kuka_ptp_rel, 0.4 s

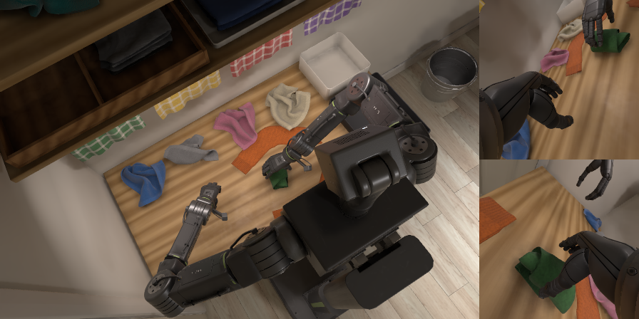R joints 67 22 -130 89 18 -10 50, 378 -15 868, 0 0 -100, 24 97 0, 81, tips 13 -10 103, 18 88 105, 3 89 105, -10 90 102, -23 88 86. L joints 20 66 -63 109 43 -26 12, 396 245 937, 1 0 -100, -76 64 -1, 47, tips 13 -9 104, 18 -68 106, 3 -69 106, -11 -69 102, -23 -70 92. Torso joints 936. Base. Camera -42 253 2288, 36 -11 -93, -51 -85 -10

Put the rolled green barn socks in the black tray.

R: PTP_REL {A1 -5.70, A2 -2.47, A3 1.38, A4 -8.81, A5 -1.35, A6 3.65, A7 -1.15}
L: PTP_REL {A1 0.03, A2 -0.01, A3 -0.03, A4 -0.05, A5 0.07, A6 0.03, A7 -0.06}
